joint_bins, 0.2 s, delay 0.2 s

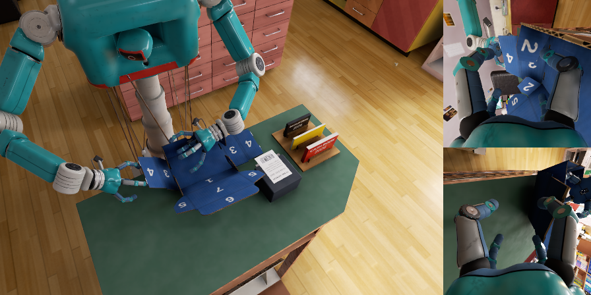R joints 38 49 -46 89 102 -64 -23, 457 -178 65, -4 71 -70, 67 54 50, 86, tips 0 -47 123, 50 0 124, 0 52 124, -46 0 123. L joints 28 26 -41 89 105 -44 -28, 431 -7 90, 7 -97 -23, -70 11 -70, 94, tips 0 54 123, 54 0 123, 0 -54 123, -72 0 120. Torso joints 559. Base. Camera 1003 -132 918, -53 26 -81, 43 90 1

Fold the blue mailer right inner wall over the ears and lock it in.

127 129 128 129 128 128 128 164 128 128 128 128 128 128 128 128 128 128 128 128 128 128 128 129 127 129 129 190 128 128 128 128 128 128 128 128 128 129 128 128 128 128 128 128
